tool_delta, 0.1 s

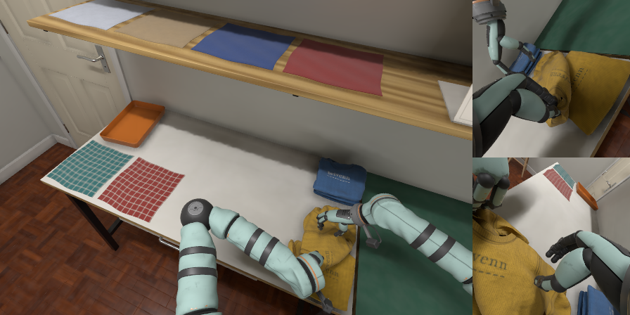R 335 714 350, 3 100 -6, -84 6 54, 35, tips 13 15 104, 18 63 105, 3 63 105. L 249 735 232, 0 100 0, -64 0 -77, 0, tips 11 -36 104, 19 -43 106, 4 -36 103. Base. Camera 1641, 4 74 67, 100 -5 0

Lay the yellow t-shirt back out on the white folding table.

R514513506505501486501t500500500i500500500m500500500 L500500500t508464475i496528483m501508494
